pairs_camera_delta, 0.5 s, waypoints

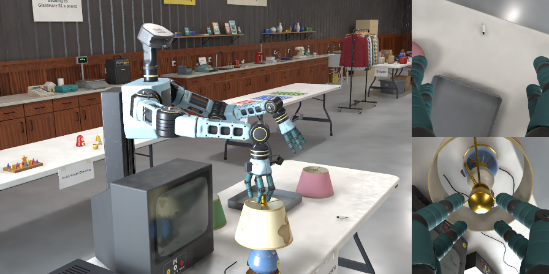R 180 198 1617, 2 98 22, 41 19 -89, 33, tips 19 -25 131, 19 25 131, -19 24 131, -19 -24 131. L 426 41 2193, 53 85 4, -28 22 -93, 112, tips 19 66 131, 19 -66 131, -19 -66 131, -19 66 131. Base. Camera 857, -2 -98 -22

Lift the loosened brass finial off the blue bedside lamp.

R: position x=+6 y=-5 z=+23 rotation rx=+1.7 ry=+76.5 rz=+17.2 grip=+1 thumb thumb_x=+0 thumb_y=+0 thumb_z=+0 index index_x=+0 index_y=+0 index_z=+0 middle middle_x=+0 middle_y=+0 middle_z=+0 ring ring_x=+0 ring_y=+0 ring_z=+0 | L: position x=+0 y=+0 z=+0 thumb thumb_x=+0 thumb_y=+0 thumb_z=+0 index index_x=+0 index_y=+0 index_z=+0 middle middle_x=+0 middle_y=+0 middle_z=+0 ring ring_x=+0 ring_y=+0 ring_z=+0 | base forward=+0 left=+0 turn_left=+0.0
